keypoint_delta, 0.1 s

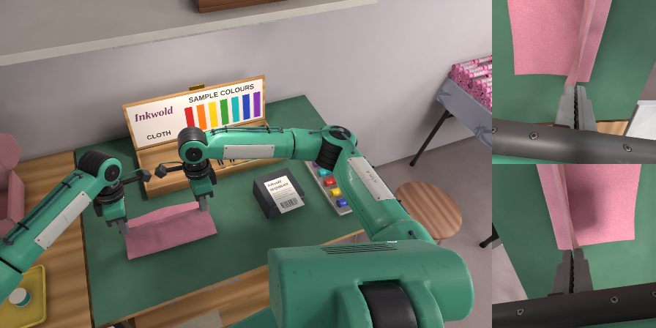R -86 825 506, 9 97 -23, -34 24 91, 2. L -289 825 429, 9 97 -22, 34 -24 -91, 2. Camera 913, 3 78 62, 100 -4 0

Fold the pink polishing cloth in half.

R486531539504495489507495480 L486530538503496490507497482
